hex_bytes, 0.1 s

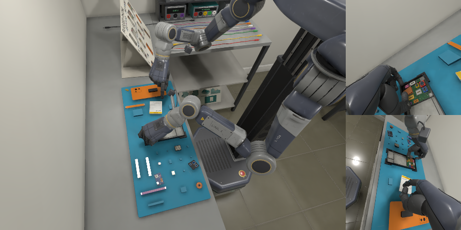R -10 643 619, 5 98 19, -26 19 -95, 0, tips 33 78 94, 29 110 121, 5 40 64, -10 37 59, -22 38 55. L -53 691 366, -13 99 1, 94 12 32, 8, tips 18 -30 107, 18 -63 108, 7 -43 71, -10 -41 63, -22 -40 57. Base. Camera 1518, 4 82 57, 100 -5 0

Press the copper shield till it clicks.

800800800800800800FFF80080080080080080080080080080080080080080080079F8197EF7F4805872EBA800800800800800800800800800800800800800800800800800800
